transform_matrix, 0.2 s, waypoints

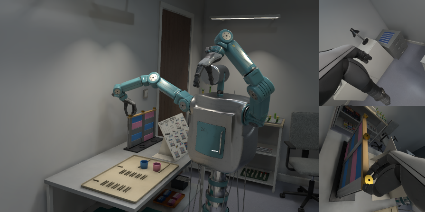R 155 -713 283, 0 0 -100, -97 25 0, 24, tips 14 27 124, 22 67 126, 4 65 125. L 478 183 625, 0 0 -100, -100 0 0, 96, tips 15 12 123, 21 -106 124, 4 -106 125. Base. Camera 1499 912 750, -70 -69 -18, -70 71 4
right matrix: -0.255 -0.967 -0.003 0.155 -0.967 0.255 0.002 -0.713 -0.002 0.003 -1.000 0.283; gripper: 0.024; thumb: 0.014 0.027 0.124; index: 0.022 0.067 0.126; middle: 0.004 0.065 0.125
left matrix: 0.000 -1.000 -0.003 0.478 -1.000 -0.001 0.001 0.183 -0.001 0.003 -1.000 0.625; gripper: 0.096; thumb: 0.015 0.012 0.123; index: 0.021 -0.106 0.124; middle: 0.004 -0.106 0.125
base: 0.000 0.000 0.000

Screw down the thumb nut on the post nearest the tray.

right matrix: 0.514 -0.858 -0.005 0.155 -0.858 -0.514 0.000 -0.713 -0.002 0.005 -1.000 0.283; gripper: 0.036; thumb: 0.014 0.021 0.124; index: 0.022 0.072 0.126; middle: 0.004 0.071 0.125
left matrix: 0.000 -1.000 0.000 0.479 -1.000 0.000 0.000 0.183 0.000 0.000 -1.000 0.624
